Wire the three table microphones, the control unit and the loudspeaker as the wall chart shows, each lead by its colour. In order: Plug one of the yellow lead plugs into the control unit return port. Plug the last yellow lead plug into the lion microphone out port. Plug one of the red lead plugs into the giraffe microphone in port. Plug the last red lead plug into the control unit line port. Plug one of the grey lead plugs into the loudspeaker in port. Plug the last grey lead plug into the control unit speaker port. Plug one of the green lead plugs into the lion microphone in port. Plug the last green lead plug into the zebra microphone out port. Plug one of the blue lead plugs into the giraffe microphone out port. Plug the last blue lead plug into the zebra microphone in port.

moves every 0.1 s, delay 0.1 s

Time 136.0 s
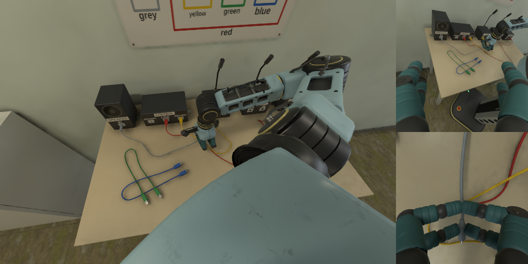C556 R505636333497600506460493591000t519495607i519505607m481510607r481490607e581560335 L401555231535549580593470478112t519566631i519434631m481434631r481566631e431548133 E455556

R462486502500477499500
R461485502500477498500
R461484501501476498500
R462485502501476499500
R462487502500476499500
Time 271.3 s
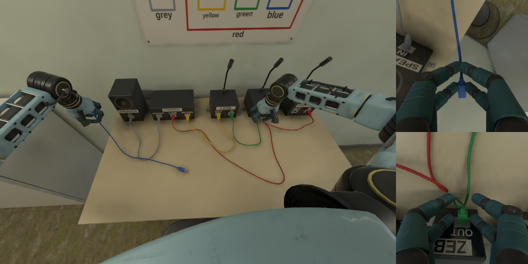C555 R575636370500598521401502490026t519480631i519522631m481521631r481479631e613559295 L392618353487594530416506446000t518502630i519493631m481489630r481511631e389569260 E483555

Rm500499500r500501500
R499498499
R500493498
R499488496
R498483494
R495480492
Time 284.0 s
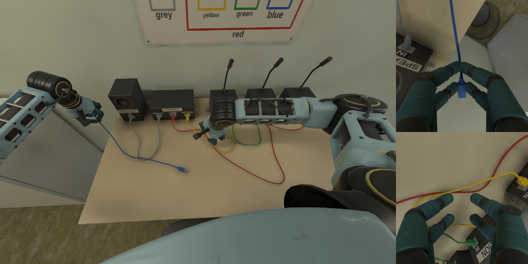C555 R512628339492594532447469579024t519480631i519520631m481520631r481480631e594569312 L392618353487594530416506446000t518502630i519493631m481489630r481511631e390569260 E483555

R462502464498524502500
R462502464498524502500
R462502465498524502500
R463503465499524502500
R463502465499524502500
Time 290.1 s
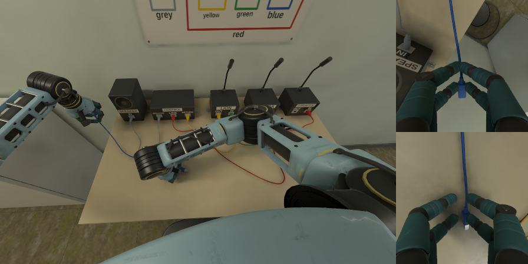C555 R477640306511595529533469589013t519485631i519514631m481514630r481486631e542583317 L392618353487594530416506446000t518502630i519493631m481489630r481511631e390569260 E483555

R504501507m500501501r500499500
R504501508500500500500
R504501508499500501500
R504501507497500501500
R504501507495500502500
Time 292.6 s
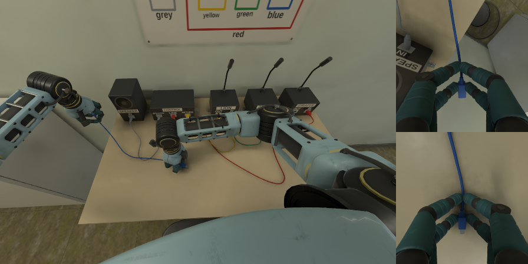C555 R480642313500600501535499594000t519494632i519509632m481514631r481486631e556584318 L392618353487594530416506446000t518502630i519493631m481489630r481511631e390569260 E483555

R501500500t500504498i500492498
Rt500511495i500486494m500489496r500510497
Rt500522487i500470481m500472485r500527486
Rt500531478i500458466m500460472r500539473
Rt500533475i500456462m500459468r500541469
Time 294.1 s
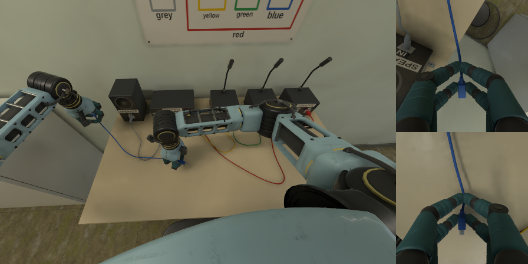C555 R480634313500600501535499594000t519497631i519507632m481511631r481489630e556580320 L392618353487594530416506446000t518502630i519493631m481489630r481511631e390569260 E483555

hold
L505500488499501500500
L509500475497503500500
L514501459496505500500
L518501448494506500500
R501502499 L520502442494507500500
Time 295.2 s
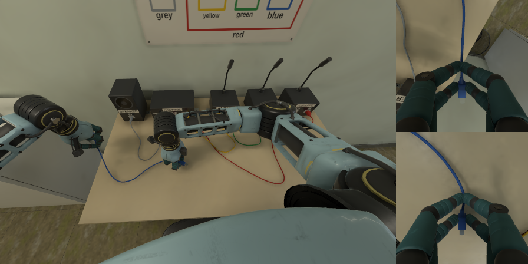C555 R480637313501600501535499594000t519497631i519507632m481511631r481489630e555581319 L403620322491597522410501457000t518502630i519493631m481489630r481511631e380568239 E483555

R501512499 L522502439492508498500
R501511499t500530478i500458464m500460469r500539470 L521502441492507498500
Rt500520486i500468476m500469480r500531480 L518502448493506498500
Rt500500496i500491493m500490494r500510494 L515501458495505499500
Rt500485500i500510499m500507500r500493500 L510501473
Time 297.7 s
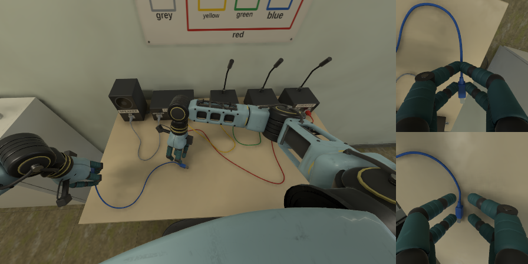C555 R481637317489595470534532588015t519484631i519516631m481517631r481484631e562584318 L414621291495599511405498470000t518502630i519493631m481489630r481511631e376561220 E483555

R501510500t500500501i500500501m500499500r500501500
R501508499t500499501i500502501m500501501
R501505499r500495502
R500503497e499499501
R499501494499500500500t500499500e499499501
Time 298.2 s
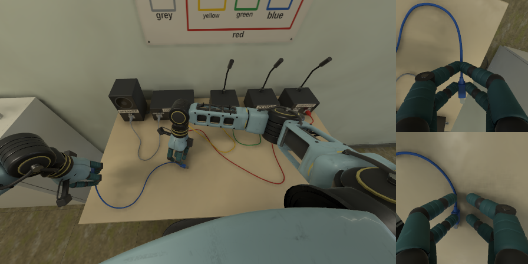C555 R481641317489595471535531588013t519485631i519515631m481515631r481486630e562585317 L414621291495599511405498470000t518502630i519493631m481489630r481511631e376561220 E483555

R498501492
R497501491500500500500
R497501491502500500500
R498501491503500499500r500499501
R498501491505500499500
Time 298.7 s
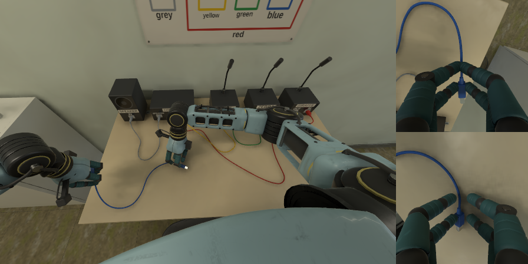C555 R479641314489595472535530589014t519485631i519515631m481515631r481485631e561585317 L414621291495599511405498470000t518502630i519493631m481489630r481511631e376561220 E483555

R498501492507500498500r500499501
R498502493510500497500
R498501493512500495500
R499501493513500495500r500501499
R499501494513500495500
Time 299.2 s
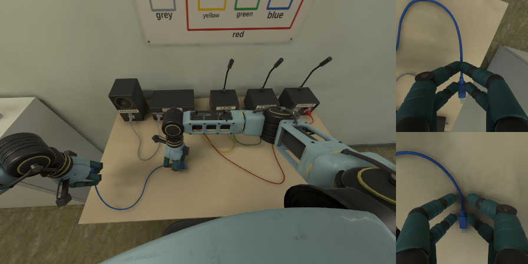C555 R479642312493598483536518592014t519484631i519515631m481515631r481484632e559585317 L414621291495599511405498470000t518502630i519493631m481489630r481511631e376561220 E483555

R500501496512500495500
R500501497511500496500
R500500498507500497500
hold
hold
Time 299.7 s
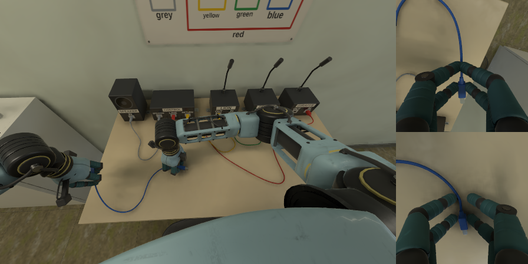C555 R478642311499600499537502593014t519484631i519515631m481515631r481485631e555584318 L414621291495599511405498470000t518502630i519493631m481489630r481511631e376561221 E483555

Rt500505500i500495500m500496500r500504500
hold
Rt500505500i500495500m500496500
Rt500505500i500495500m500501500r500499500
Rt500505500i500495500
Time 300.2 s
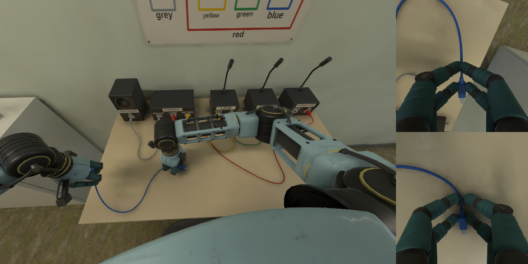C555 R478642311500600499537501593005t519489631i519511631m481513631r481487631e555584318 L414621291495599511405498470000t518502630i519493631m481489630r481511631e376561221 E483555

Rt500505500i500495500
Rt500505500i500495500
Rt500506500i500494500
Rt500507499i500493499
Rt500504498i500495498m500498499r500501500
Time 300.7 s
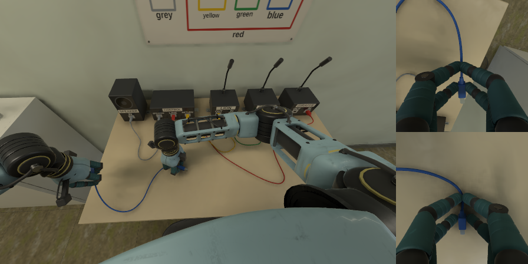C555 R478642311500600499537501593000t519494633i519508633m481515631r481486631e555584318 L414621291495599511405498470000t518502630i519493631m481489630r481511631e376561221 E483555

Rt500515492i500478488m500480492r500519492
Rt500526484i500463474m500465480r500534480
Rt500532477i500456461m500458469r500542469
R501498499m500460469
R501496499i500457462r500540469
R501491499
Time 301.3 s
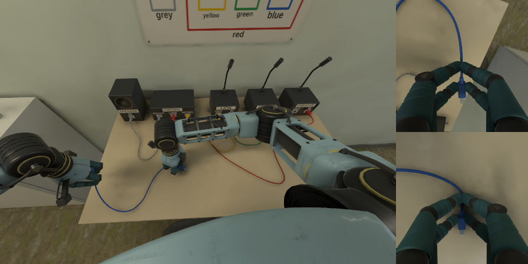C555 R478642311500600499537501593000t519496631i519506632m481511630r481488630e555584318 L414621291495599511405498470000t518502630i519493631m481489630r481511631e376561221 E483555

R501486500
R501480500
R501477499
R501483499
R501490499
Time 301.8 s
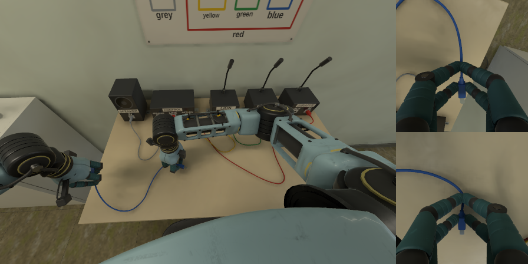C555 R478636311499600499537501593000t519496631i519506632m481511630r481488630e555582319 L414621291495599511405498470000t518502630i519493631m481489630r481511631e376561221 E483555

hold
hold
hold
hold
R501499500501496500500e500495502
R502498501501491501500
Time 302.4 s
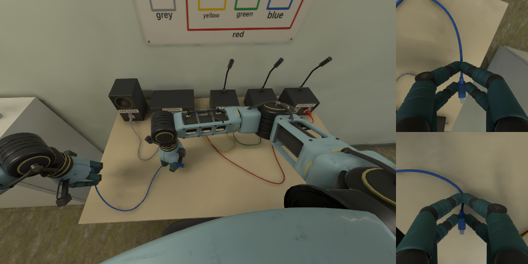C555 R478634310500600499537501593000t519496631i519506632m481511630r481488630e554581319 L414621291495599511405498470000t518502630i519493631m481489630r481511631e376561221 E483555

R502496502502484502500
R503495503502480502500
R503494503503477502500
R503495503503477502500
R503495502503476502500
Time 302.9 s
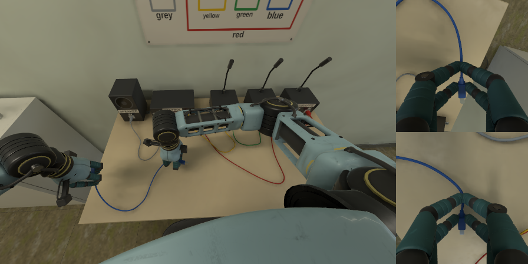C555 R479632312497600502512499599000t519497631i519506632m481511630r481488630e556579320 L414621291495599511405498470000t518502630i519493631m481489630r481511631e376561221 E483555

R504495502503476501500
R504494503503476501500
R504494503504477501500
R504495503504477501500
R505495503504477501500
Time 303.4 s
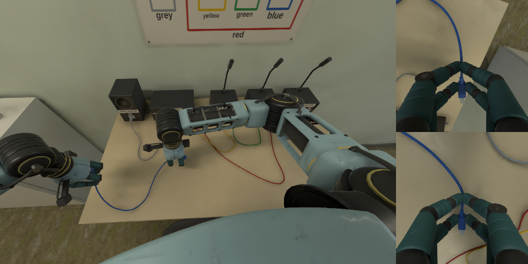C555 R480630313494600505477494597000t519497631i519506632m481511630r481488630e558576321 L414621291495599511405498470000t518502630i519493631m481489630r481511631e376561221 E483555

R505495503504476501500e507490503
R506495503504476500500e508488504
R505495502504476500500e507490503
R506495503504477500500e508492502
R506495503504477500500
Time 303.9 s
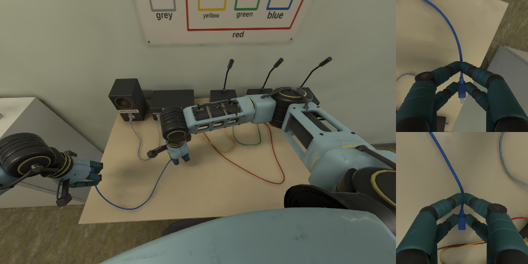C555 R481628315491599508445488583000t519497631i519506632m481511630r481488630e561572323 L414621291495599511405498470000t518502630i519493631m481489630r481511631e376561221 E483555

R506495504505477500500
R506496504505477500500
R506496504505477499500
R506496504505476499500
R507496504506476499500
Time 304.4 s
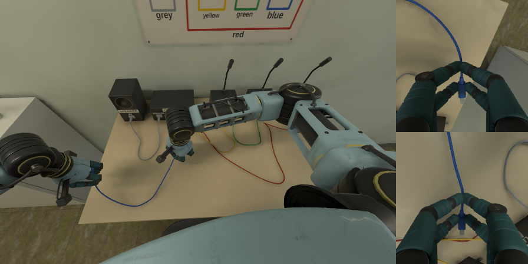C555 R483627316488599512421483559000t519497631i519506632m481511630r481488630e565569323 L414621291495599511405498470000t518502630i519493631m481489630r481511631e376561221 E483555

R507496504506477499500
R507496504506477499500
R507495506506477499500
R507496506506477498500
R507496505505481498500
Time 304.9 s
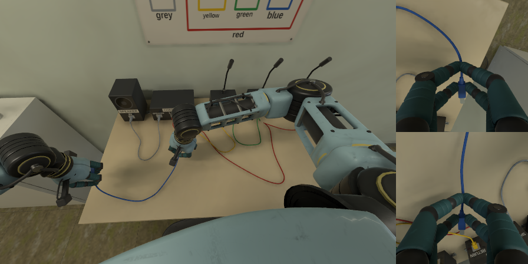C555 R486625319484597516405481523000t519497631i519506632m481511630r481488630e570566323 L414621291495599511405498470000t518502630i519493631m481489630r481511631e376561221 E483555

R505497503504485499500
R503498502502491499500
R502499501501495500500
hold
hold
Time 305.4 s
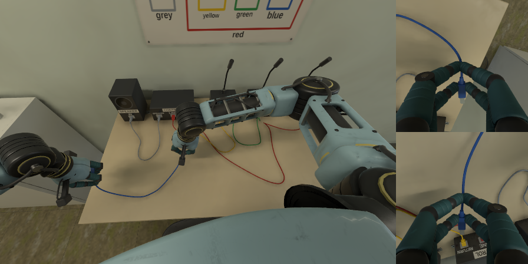C555 R487624320483597517402481508000t519497631i519506632m481511630r481488630e572565323 L414621291495599511405498470000t518502630i519493631m481489630r481511631e376561221 E483555

hold
B500499499
B501494493
B502483483
B504469470
B506456458
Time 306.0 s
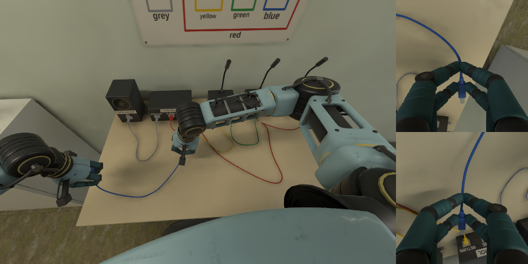C555 R488624321483597517402482508000t519497631i519506632m481511630r481488630e578565324 L415622291496599511405499470000t518502630i519493631m481489630r481511631e380562224 E483555

B507446448
B507439441
B506434436
L500499497500500500500 B506432435
L501499498 B507433436
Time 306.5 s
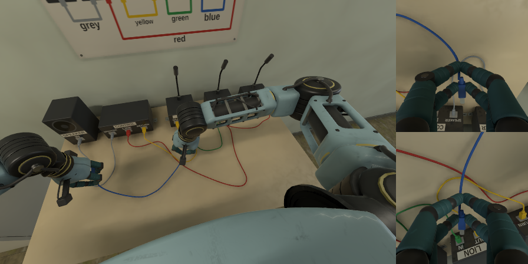C555 R488624320483597517402481508000t519497631i519506632m481511630r481488630e573565322 L414621291495599511405498470000t518502630i519493631m481489630r481511631e376561220 E483555

B507438439
B506444445
B505453455
B504465466
B503478478
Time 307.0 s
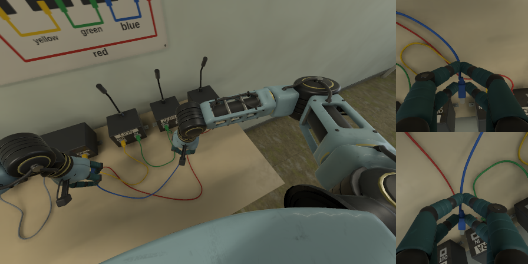C555 R487624320482597517402481508000t519497631i519506632m481511630r481488630e571565322 L414621290495599510405498470000t518502630i519493631m481489630r481511631e375561220 E483555

hold
hold
hold
hold
hold
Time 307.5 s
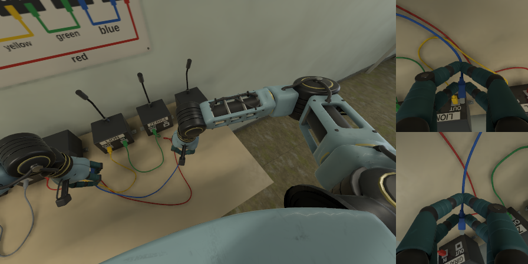C555 R487624320483597517402481508000t519497631i519506632m481511630r481488630e572565323 L414621291495599510405499470000t518502630i519493631m481489630r481511631e376561221 E483555

hold
hold
hold
hold
hold
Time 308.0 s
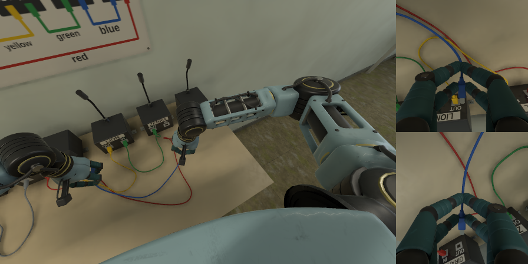C555 R487624320483597517402481508000t519497631i519506632m481511630r481488630e572565323 L414621291495599510405498470000t518502630i519493631m481489630r481511631e376561221 E483555

R502500499 L502500499
R507500498 L509501499499503500500
R514500497500499499500 L519502498498506500500
R522501495500499498500 L531503498497509500500
R529502495499498497500 L540505497496512499500
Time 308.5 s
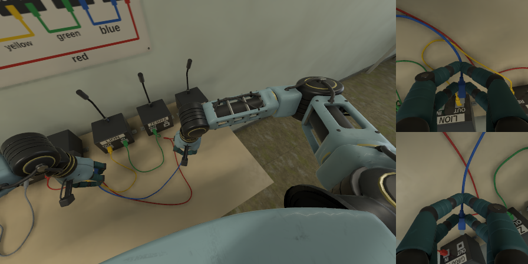C555 R490624320483597517402482508000t519497631i519506632m481511630r481488630e574565323 L417622291496599509404498474000t518502630i519493631m481489630r481511631e376562222 E483555

R533502494 L545506497495513499500
R534502493499498497500 L547506496495514499500
R533503493499498497500 L548506497495515499500
R532505493498498496500 L548507496495515498500
R529511494497499495500 L546509493496516498500
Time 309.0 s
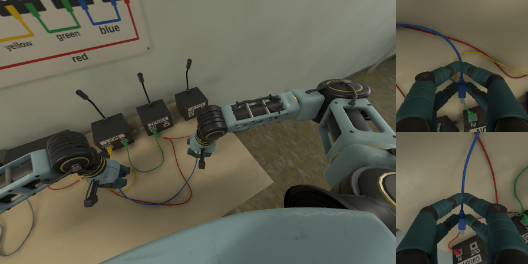C555 R503625317486598515401485505000t519497631i519506632m481511630r481488630e585564319 L436625289498600503400498493000t518502630i519493631m481489630r481511631e379571236 E483555

R526516495495500495500 L545511490497516498500
R521521499494500494500 L543513486499517499500
R517522504493500494500 L542514485500517499500
R512521513493500494500 L538516488500517500500e519515523
R507518520494500495500 L534518495500516500500
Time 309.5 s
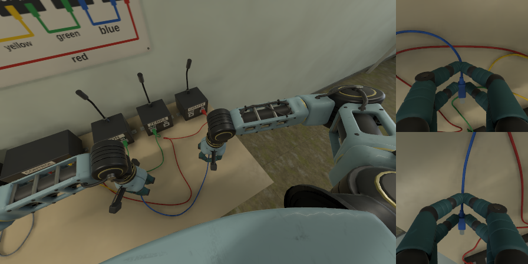C555 R513634318495600506400494505000t519497631i519506632m481511630r481488630e591565315 L456631285499600500402499520000t518502630i519493631m481489630r481511631e389582250 E483555

R503517526495500496500 L527522508500514500500
R501516527496500497500 L520524519500511499500
R501515523497500498500 L513523522500508499500
R501512518 L508519520501505499500
R500509510 L504513513
